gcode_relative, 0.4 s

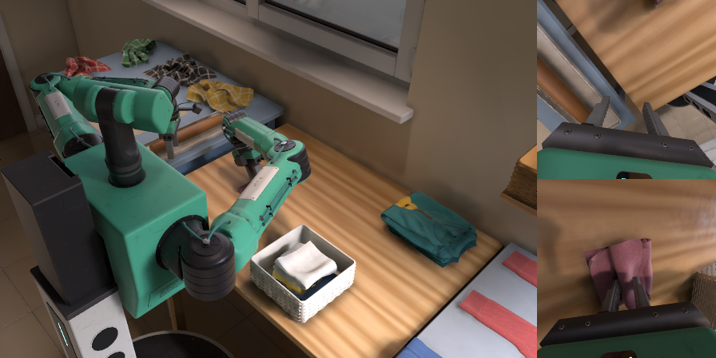R 560 140 34, 1 -47 -88, 3 -88 47, 23. L 385 354 143, 0 -1 -100, -72 -70 1, 60. Base. Camera -336 -861 1114, 54 57 -62, 73 -69 0

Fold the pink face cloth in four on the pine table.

T1 G91 G1 X0.2 Y2.5 Z0.0 A0.0 B0.0 C0.0 S29.9
